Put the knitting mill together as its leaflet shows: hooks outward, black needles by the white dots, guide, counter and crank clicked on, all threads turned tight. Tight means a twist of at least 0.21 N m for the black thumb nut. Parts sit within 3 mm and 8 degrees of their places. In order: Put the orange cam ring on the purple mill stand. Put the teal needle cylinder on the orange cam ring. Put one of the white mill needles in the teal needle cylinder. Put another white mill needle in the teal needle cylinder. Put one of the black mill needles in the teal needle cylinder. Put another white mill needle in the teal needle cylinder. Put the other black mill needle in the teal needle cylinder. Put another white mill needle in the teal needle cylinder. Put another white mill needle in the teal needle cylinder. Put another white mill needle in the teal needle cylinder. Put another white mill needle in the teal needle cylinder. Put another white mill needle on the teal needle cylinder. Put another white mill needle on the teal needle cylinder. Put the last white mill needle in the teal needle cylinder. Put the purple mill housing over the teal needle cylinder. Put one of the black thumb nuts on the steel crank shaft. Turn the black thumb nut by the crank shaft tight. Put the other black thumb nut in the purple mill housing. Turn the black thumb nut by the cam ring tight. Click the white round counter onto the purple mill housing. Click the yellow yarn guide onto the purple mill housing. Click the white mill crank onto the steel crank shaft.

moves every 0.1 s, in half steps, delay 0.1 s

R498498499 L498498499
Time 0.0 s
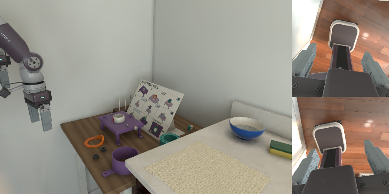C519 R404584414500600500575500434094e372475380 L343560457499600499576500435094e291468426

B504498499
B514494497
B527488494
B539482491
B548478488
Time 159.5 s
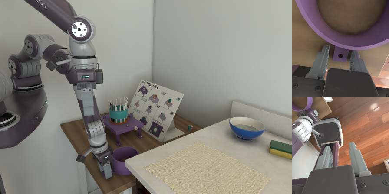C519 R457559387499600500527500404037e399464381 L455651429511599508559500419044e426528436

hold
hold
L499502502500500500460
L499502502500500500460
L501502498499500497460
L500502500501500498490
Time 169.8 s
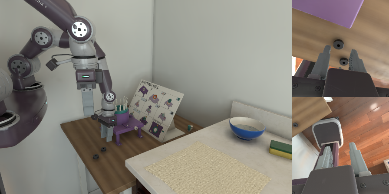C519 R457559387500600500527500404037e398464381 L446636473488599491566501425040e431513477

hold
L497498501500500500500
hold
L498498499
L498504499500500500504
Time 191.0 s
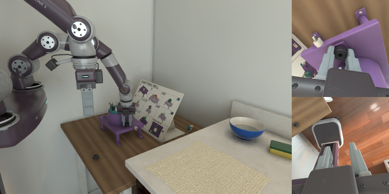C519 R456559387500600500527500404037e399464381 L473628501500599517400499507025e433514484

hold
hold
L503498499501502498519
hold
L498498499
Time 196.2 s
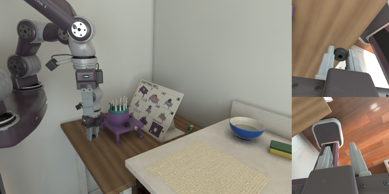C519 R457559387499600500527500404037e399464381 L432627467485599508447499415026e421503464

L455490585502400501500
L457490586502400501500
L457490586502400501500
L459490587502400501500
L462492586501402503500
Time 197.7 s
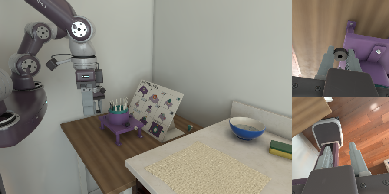C519 R456559387500600500527500404037e398464381 L428622529509599486577502564026e404501517

L573506550503412499500
L556512536503434499500
L535514523501458498500
L515510510501480498500
hold
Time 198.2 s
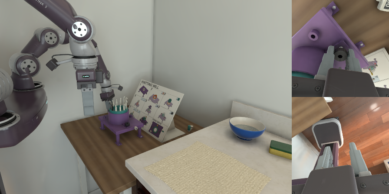C519 R457559387500600500527500404037e398464381 L444625541515599495519502598026e411507519

hold
hold
hold
hold
L499498497
hold
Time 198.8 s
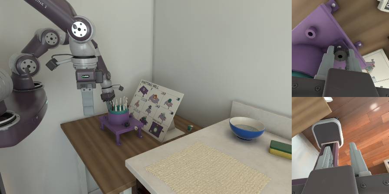C519 R457559387499600500527500404037e398464381 L445626541516599496517501599026e412507519

hold
L499498497
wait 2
L499500497
L500502496
L498504495502512501500
L497506496502528501500
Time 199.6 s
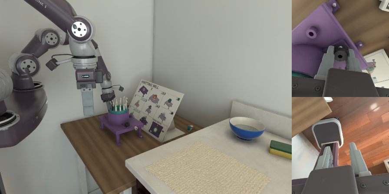C519 R456559387500600500527500404037e398464381 L445626541516599496518501598026e412508519

L497504496500552500500
L497502496498576499500
L496500495499590497500
L495500497501596498500
L495500497500598500500
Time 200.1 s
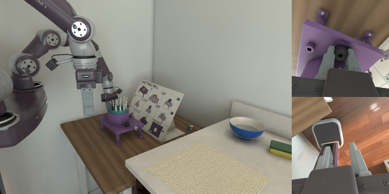C519 R457559387500600500527500404037e398464381 L445627540511599487573501569025e412511520

L496498500500596500500
L496498500500590500500
L496496500500580500500
L497492501500558500500
L497488501500534500500
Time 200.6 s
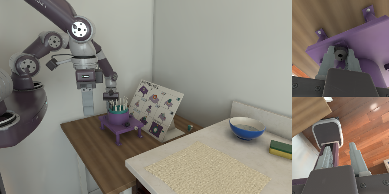C519 R457559387500600500527500404037e398464381 L444627539498598483600501494025e415514520

hold
hold
L499488502500500500500
hold
hold
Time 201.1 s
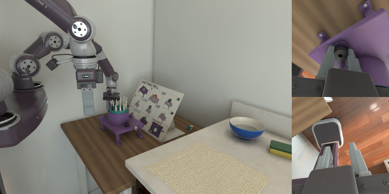C519 R457559387499600500527500404037e398464381 L444627539496598483599501483025e415514520

L500488500501498498510
L500488500501498498509
hold
L498498499
L499500502500492500500
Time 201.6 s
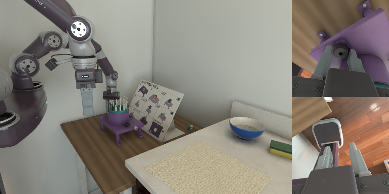C519 R456559387500600500527500404037e398464381 L444626539497598483599501484034e415513520

L495504506500456500500
L487506511500418500500
L478502511500400500500
L478500502500404500500
L500500475500438500500
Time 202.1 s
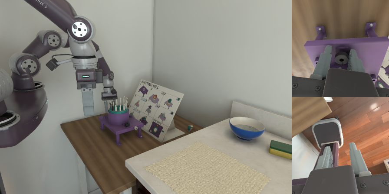C519 R457559387499600500527500404037e398464381 L442627542507599484591500543035e412512522

L522498450
L531498462
L525498495
L498496533
L467498550
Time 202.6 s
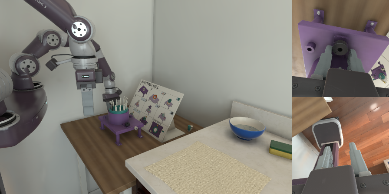C519 R456559387500600500527500404037e398464381 L447627538509599486581501559035e414511519

L460498533
L470498498
L500498462500500500500
L531498442
L534498457
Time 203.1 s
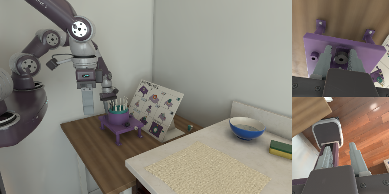C519 R456559388500600500527500404037e398464381 L443627540510599486581500559035e411510521

L523498494
L497498537
L467500555
L460498533
L470498498
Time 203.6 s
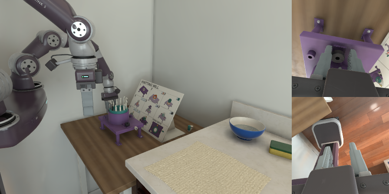C519 R456559387500600500527500404037e398464381 L443627544509598485581501559034e412512522

L501498460
L529498441
L533498459
L523498494
L497498537
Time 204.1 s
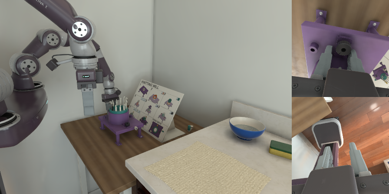C519 R457559387499600500527500404037e398464381 L447627536509599486581501558034e414511519

L468500553
L461498536
L471498499
L501498460
L531496442
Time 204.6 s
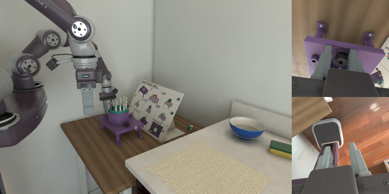C519 R456559388500600500527500404037e399464381 L441627542510598486581500559035e410511523

L533498459
L522498496
L497496537
L466498552
L462498534
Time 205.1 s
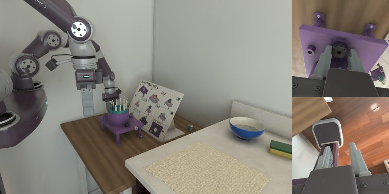C519 R456559387500600500527500404037e398464381 L445627541509599485581502558034e413512521

L472498497
L501498460
L528496442
L533498459
L525498495
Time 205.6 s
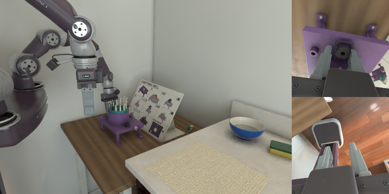C519 R457559387499600500527500404037e398464381 L445627537509599486581501559034e413510520

L497496535
L466500552
L461498536
L470498498
L499498459
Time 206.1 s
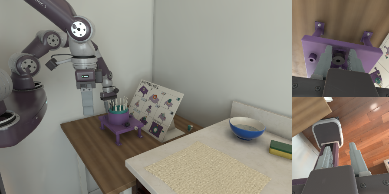C519 R456559387500600500527500404037e398464381 L441627543509598485581501558034e411512523

L530498443
L533498459
L523498494
L497496535
L468500553
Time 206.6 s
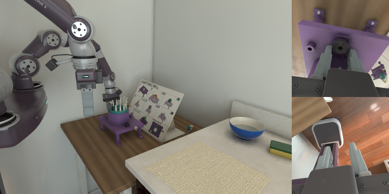C519 R457559387500600500527500404037e398464381 L447627538509599486581501558034e414511519

L461498536
L470498498
L499498459
L531498442
L535498460
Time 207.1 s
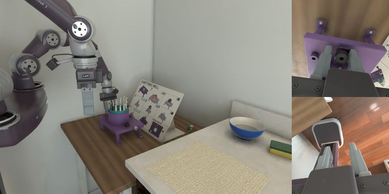C519 R457559388499600500527500404037e399464381 L443627540510599486581500559036e411510522

L524496497
L495496536
L466500552
L461498531
L471498496
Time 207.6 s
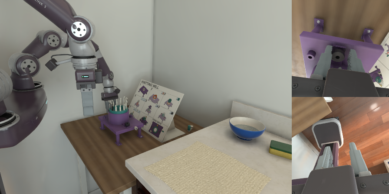C519 R456559387500600500527500404037e398464381 L443627543509598485581501559034e412512522

L501498460
L529498441
L533498459
L522498496
L497498537
